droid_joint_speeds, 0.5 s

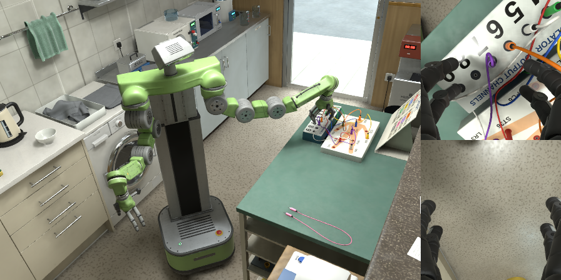R joints 26 -37 96 55 113 158 57, 396 -342 818, -2 3 -100, 87 48 0, 126, tips 18 -74 147, 18 74 147, -18 74 147, -18 -74 147. L joints 83 60 14 42 53 -156 -114, 102 804 918, -21 1 -98, 4 100 0, 76, tips 19 46 147, 18 -46 146, -18 -47 146, -18 47 146. Torso joints 578. Base. Camera 1725 -204 2111, -80 17 -57, 27 96 -9

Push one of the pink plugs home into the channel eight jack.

[0.00, 0.03, -0.09, 0.06, -0.02, 0.02, -0.02, 0.00, 0.000, 0.000, 0.000, 0.000, 0.000, 0.000, 0.000, 0.000, 0.000, 0.000, 0.000, 0.000, 0.00, -0.01, 0.13, -0.13, -0.01, 0.01, -0.01, 0.37, 0.000, 0.000, 0.000, 0.000, 0.000, 0.000, 0.000, 0.000, 0.000, 0.000, 0.000, 0.000, 0.010, 0.000, 0.000, 0.000]
